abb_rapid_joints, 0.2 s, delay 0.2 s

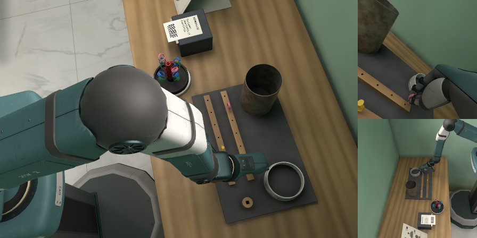R joints 5 56 116 -35 0, 580 -32 68, 10 -1 -99, 99 -9 10, 0, tips 15 42 124, 24 51 126, 6 55 125. Torso joints 791. Base. Camera 418 -187 945, 1 36 -93, 97 -22 -8
MoveAbsJ [5.2,56.4,116.2,-35.4,0.3], vmax, fine, tool0;
g_MoveTo 0.0;
Set_thumb [14.5,41.5,123.9];
Set_index [23.7,51.2,125.7];
Set_middle [6.0,54.5,124.8];
Set_torso [790.6];
Set_base [0.0,0.0,0.0];

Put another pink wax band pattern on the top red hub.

MoveAbsJ [-2.2,50.3,118.2,-25.4,2.2], vmax, fine, tool0;
Set_thumb [15.8,47.2,122.1];
Set_index [22.7,46.1,124.0];
Set_middle [5.8,51.5,123.4];
